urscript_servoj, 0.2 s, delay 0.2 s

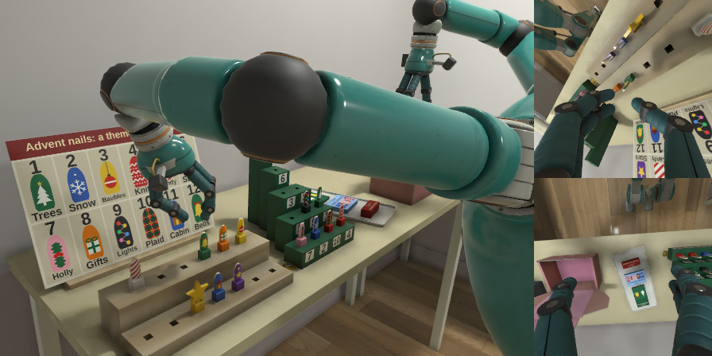R joints 146 82 -85 118 124 -98 -22, 392 -197 296, 0 0 -100, 0 100 0, 126, tips 0 -75 146, 12 74 147, -12 74 147. L joints 111 102 -87 88 -49 83 51, 478 413 166, -2 -43 -90, 71 63 -32, 22, tips 0 20 145, 12 -19 147, -12 -18 146. Torso joints 382. Base. Camera -59 794 449, 66 -68 -32, -71 -70 4
servoj([2.5395, 1.4366, -1.4751, 2.0527, 2.1666, -1.7062, -0.3858]) # right
rq_move(0) # right
set_thumb([0.000, -0.075, 0.146]) # right
set_index([0.012, 0.074, 0.147]) # right
set_middle([-0.012, 0.074, 0.147]) # right
servoj([1.9408, 1.7872, -1.5259, 1.5291, -0.8638, 1.4561, 0.8921]) # left
rq_move(210) # left
set_thumb([0.000, 0.020, 0.145]) # left
set_index([0.012, -0.019, 0.147]) # left
set_middle([-0.012, -0.018, 0.146]) # left
set_torso([0.382])
set_base([0.000, 0.000, 0.0000])

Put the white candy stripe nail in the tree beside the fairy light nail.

servoj([2.5384, 1.4364, -1.4759, 2.0528, 2.1658, -1.7056, -0.3862]) # right
servoj([1.8615, 1.7643, -1.5606, 1.2121, -0.8343, 1.5496, 0.5813]) # left
rq_move(209) # left
set_thumb([0.000, 0.021, 0.145]) # left
set_index([0.012, -0.020, 0.147]) # left
set_middle([-0.012, -0.019, 0.146]) # left
